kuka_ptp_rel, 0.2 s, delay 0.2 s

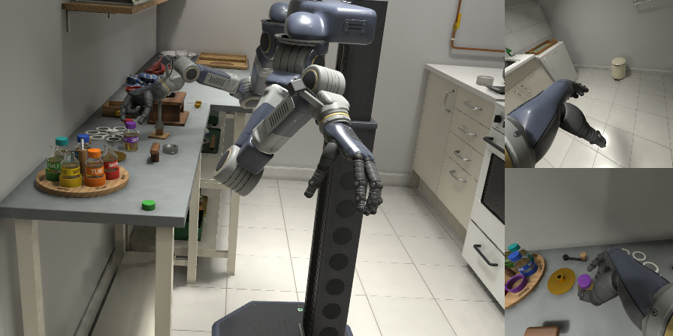R joints 67 46 -86 111 36 -55 72, 527 -134 98, 23 63 -74, 94 -33 0, 27, tips 15 18 124, 15 76 125, 7 44 74, -10 40 66, -21 39 59. L joints 51 43 49 119 -30 -93 13, 63 645 185, 24 34 -91, 64 -76 -12, 96, tips 15 12 123, 21 -106 124, 4 -106 125, -13 -107 122, -28 -104 102. Torso joints 589. Base. Camera 289 1512 546, -8 -94 -34, -100 6 7

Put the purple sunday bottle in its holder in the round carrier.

R: PTP_REL {A1 0.01, A2 -0.13, A3 -0.09, A4 -0.07, A5 -0.14, A6 0.09, A7 -0.02}
R: GRIP(16.3)
R: SET_thumb({thumb_x 0.0, thumb_y 1.4, thumb_z 0.0})
R: SET_index({index_x 0.1, index_y -3.1, index_z 0.0})
